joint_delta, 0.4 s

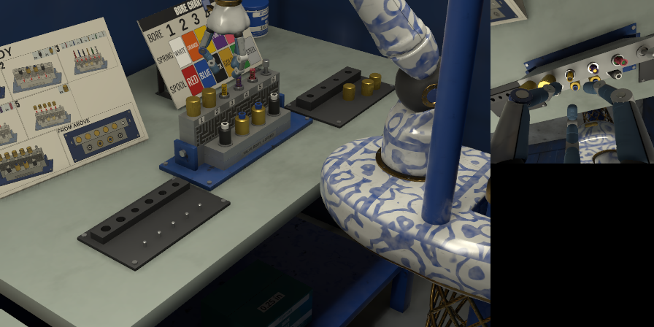R joints -46 30 -56 100 28 64 120, 510 36 205, 1 1 -100, -74 -67 -2, 40, tips 0 -28 147, 25 14 146, -24 14 146. Torso joints 543. Base. Camera -531 1280 938, 54 -67 -52, -78 -62 -1

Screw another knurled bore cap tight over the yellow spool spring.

R639449555550442460130501t500500500i500500500m500500500 B500500500
